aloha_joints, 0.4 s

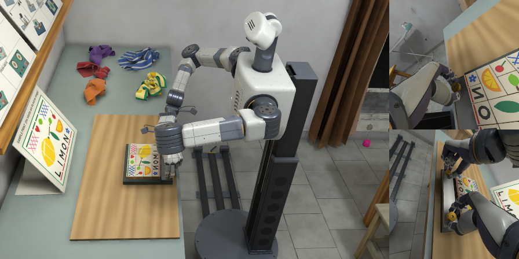R joints 58 53 -89 125 50 -45 16, 393 -86 856, -1 0 -100, 46 89 0, 21, tips 14 28 124, 24 64 125, 6 64 125, -10 43 56, -22 42 51. L joints 84 11 -116 102 87 -101 -166, 394 85 855, 0 0 -100, 17 -99 0, 21, tips 14 -28 124, 24 -64 125, 6 -64 124, -10 -44 56, -22 -42 51. Torso joints 728. Base. Camera 471 1316 2029, -11 -79 -61, -99 8 7
[1.474, 0.185, -2.017, 1.784, 1.524, -1.767, -2.899, 0.22, 0.014, -0.028, 0.124, 0.024, -0.064, 0.125, 0.006, -0.064, 0.124, -0.010, -0.044, 0.056, -0.022, -0.042, 0.051, 1.006, 0.922, -1.552, 2.179, 0.875, -0.788, 0.285, 0.22, 0.014, 0.028, 0.124, 0.024, 0.064, 0.125, 0.006, 0.064, 0.125, -0.010, 0.043, 0.056, -0.022, 0.042, 0.051, 0.728, 0.000, 0.000, 0.000]

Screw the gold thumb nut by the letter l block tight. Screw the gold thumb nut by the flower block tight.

[1.447, 0.213, -1.957, 1.709, 1.639, -1.777, -2.740, 0.26, 0.014, -0.026, 0.124, 0.024, -0.067, 0.125, 0.006, -0.067, 0.124, -0.010, -0.043, 0.057, -0.022, -0.041, 0.054, 1.126, 0.906, -1.633, 2.101, 1.227, -0.730, -0.172, 0.27, 0.014, 0.026, 0.124, 0.023, 0.067, 0.125, 0.006, 0.066, 0.125, -0.010, 0.044, 0.055, -0.021, 0.042, 0.051, 0.728, 0.000, 0.000, 0.000]
